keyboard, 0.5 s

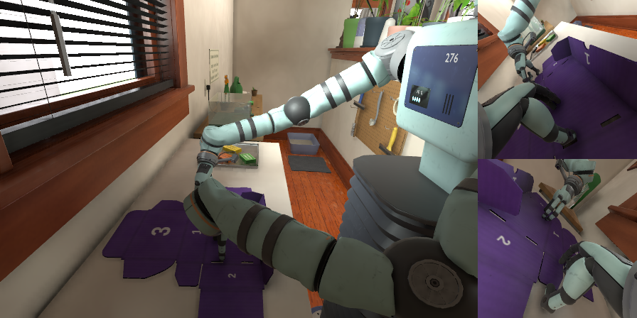R -97 421 645, -5 98 -19, -26 -20 -95, 27, tips 12 11 91, 14 66 91, 5 37 62. L -31 409 454, 6 100 3, 17 2 -99, 52, tips 12 -6 104, 17 -72 105, 3 -69 105. Base. Camera 424, 1 40 92, 100 -2 0

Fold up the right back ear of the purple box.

R> r38 s16 x11 thumb 0 1 1 index 1 -5 -2 middle 0 0 -1 L> a1 x1 thumb 0 -1 1 middle 1 -3 0
